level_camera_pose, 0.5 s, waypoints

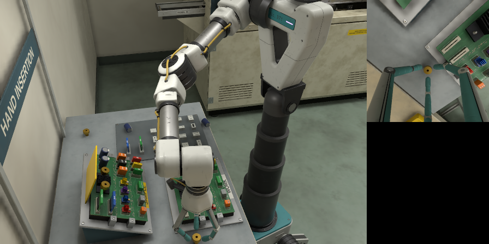R 31 859 575, 0 100 0, 88 0 47, 36, tips 0 -25 199, 21 12 200, -21 12 199. Base. Camera 892, 0 61 79, 100 1 0
R508715394500600500588500547036t500500500i500500500m500500500 B500500500

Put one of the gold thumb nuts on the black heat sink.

R508718393500600500588500548036
